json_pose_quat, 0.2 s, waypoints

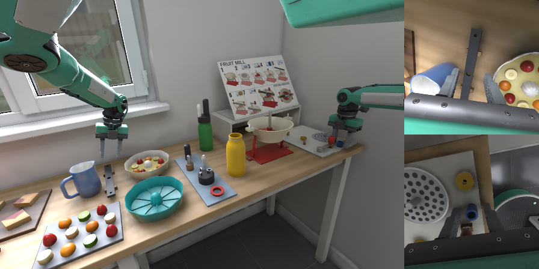R 455 -458 25, 0 0 -100, -99 -17 0, 44. L 631 503 103, -6 30 -95, 20 -93 -30, 46. Base. Camera -125 306 440, 90 -22 -39, -27 -96 -8
{"right": {"position": [0.455, -0.458, 0.025], "rotation": [0.002, -0.764, 0.646, 0.001], "gripper": 0.044}, "left": {"position": [0.631, 0.503, 0.103], "rotation": [0.152, -0.983, -0.102, 0.013], "gripper": 0.046}, "base": [0.000, 0.000, 0.000]}

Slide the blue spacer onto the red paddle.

{"right": {"position": [0.455, -0.458, 0.026], "rotation": [0.000, -0.762, 0.647, 0.002], "gripper": 0.008}, "left": {"position": [0.631, 0.504, 0.102], "rotation": [0.150, -0.983, -0.102, 0.013]}}
